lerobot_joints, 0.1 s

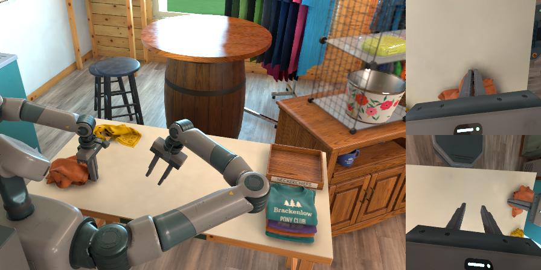R joints 99 54 -85 115 -68 77 -110, 529 -183 111, -1 42 -91, 16 89 42, 46. L joints 110 28 -113 107 -76 73 -15, 567 108 14, 0 0 -100, -100 -2 0, 6. Torso joints 527. Base. Camera -510 -613 1045, 81 19 -55, 24 -97 2
{"right_j1.pos": 99.1, "right_j2.pos": 54.4, "right_j3.pos": -84.9, "right_j4.pos": 115.2, "right_j5.pos": -67.7, "right_j6.pos": 76.9, "right_j7.pos": -109.7, "right_grip.pos": 36, "left_j1.pos": 110.4, "left_j2.pos": 27.6, "left_j3.pos": -112.8, "left_j4.pos": 107.3, "left_j5.pos": -76.3, "left_j6.pos": 72.6, "left_j7.pos": -14.8, "left_grip.pos": 5, "t1.pos": 527.0, "forward.pos": 0.0, "left.pos": 0.0, "turn_left.pos": 0.0}

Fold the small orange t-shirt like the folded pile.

{"right_j1.pos": 99.1, "right_j2.pos": 54.3, "right_j3.pos": -84.9, "right_j4.pos": 115.1, "right_j5.pos": -67.7, "right_j6.pos": 77.0, "right_j7.pos": -109.8, "right_grip.pos": 36, "left_j1.pos": 110.0, "left_j2.pos": 27.4, "left_j3.pos": -112.8, "left_j4.pos": 106.7, "left_j5.pos": -76.1, "left_j6.pos": 72.7, "left_j7.pos": -15.3, "left_grip.pos": 1, "t1.pos": 526.8, "forward.pos": 0.0, "left.pos": 0.1, "turn_left.pos": 0.0}
